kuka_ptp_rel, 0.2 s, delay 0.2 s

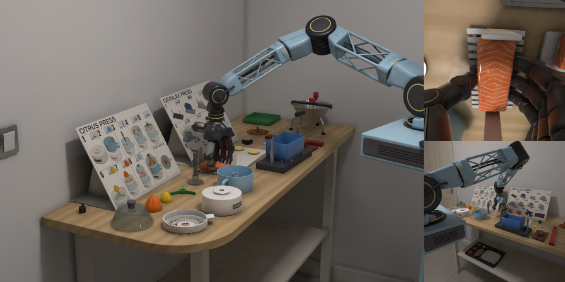R joints 11 70 57 86 115 -63 -43, 760 292 34, 0 -3 -100, 28 -96 3, 48, tips 0 -37 175, 30 34 178, 0 35 178, -30 35 178. Torso joints 585. Base. Camera -858 1964 813, 67 -68 -28, -71 -70 0

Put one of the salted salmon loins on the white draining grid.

PTP_REL {A1 -0.07, A2 0.05, A3 -0.01, A4 -0.09, A5 -0.01, A6 -0.01, A7 0.00}
GRIP(56.3)
SET_thumb({thumb_x 0.0, thumb_y -2.7, thumb_z -0.1})
SET_index({index_x 0.0, index_y 2.8, index_z 0.0})
SET_middle({middle_x 0.0, middle_y 3.8, middle_z 0.0})
SET_ring({ring_x 0.0, ring_y 2.9, ring_z 0.0})
